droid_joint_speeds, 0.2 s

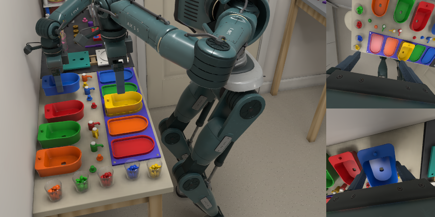R joints 84 8 -100 55 -90 78 -133, 574 -54 76, 1 -1 -100, 1 -100 1, 79. L joints 103 59 -89 118 102 -97 59, 390 240 260, 0 0 -100, 0 -100 0, 110. Torso joints 410. Base. Camera 456 1056 801, -18 -76 -63, -97 23 0

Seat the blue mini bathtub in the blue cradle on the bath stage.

[0.17, 0.71, -0.06, 1.42, -0.11, 0.00, 0.71, 0.37, 0.00, 0.00, 0.00, 0.00, 0.00, 0.00, 0.00, 0.00, 0.000, 0.000, 0.000, 0.00]
